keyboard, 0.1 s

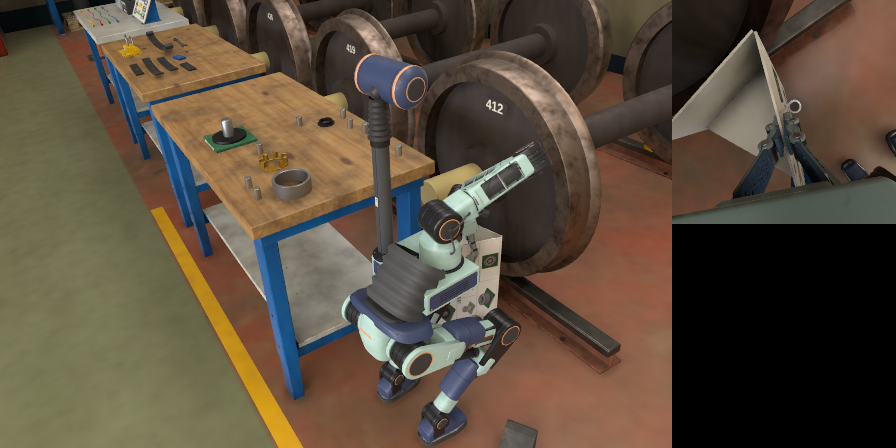R 421 1332 1764, 27 96 6, 20 1 -98, 2. Base. Camera 1730, -5 55 84, 100 9 0

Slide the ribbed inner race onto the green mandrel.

> d5 f3 i1 e1 x2
